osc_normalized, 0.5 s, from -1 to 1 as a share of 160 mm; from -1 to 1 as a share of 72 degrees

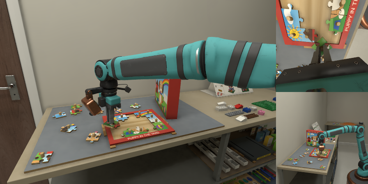R 512 549 76, 0 0 -100, -79 -62 0, 10. Camera -70 429 400, 95 0 -31, 0 -100 1

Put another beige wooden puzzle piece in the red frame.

[-0.166, -0.181, -0.051, -0.002, 0.002, 0.463, 0.99]
